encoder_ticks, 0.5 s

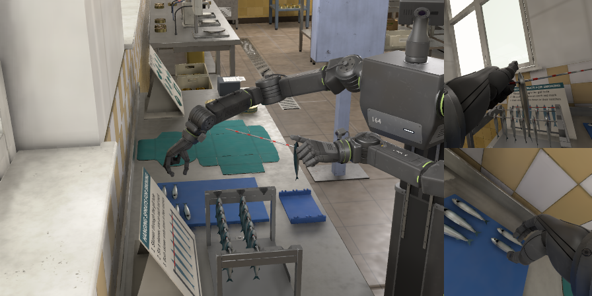R joints 44 65 -49 75 54 -54 47, 572 -507 92, 2 12 -99, 84 -54 -5, 28, tips 13 19 104, 20 60 105, 6 60 105, -8 34 56, -18 33 50. L joints 68 36 -88 129 -18 -69 118, 508 -28 286, 60 -60 -54, -73 -13 -67, 0, tips 45 -84 66, 19 -39 47, 4 -37 44, -11 -35 39, -24 -37 42. Torso joints 827. Base. Camera 1448 952 890, -54 -75 -39, -80 59 -2
2550,2789,1491,2904,2665,1436,2580,28,13,19,104,20,60,105,6,60,105,-8,34,56,-18,33,50,2827,2459,1042,3514,1841,1266,3393,0,45,-84,66,19,-39,47,4,-37,44,-11,-35,39,-24,-37,42,827,0,0,2048

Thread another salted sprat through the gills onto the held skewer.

2539,2749,1465,2861,2539,1448,2639,28,13,19,104,20,60,105,6,59,105,-8,34,56,-18,33,50,2827,2459,1042,3515,1840,1266,3394,0,45,-84,65,19,-41,47,4,-39,44,-11,-37,39,-25,-37,42,827,0,0,2048
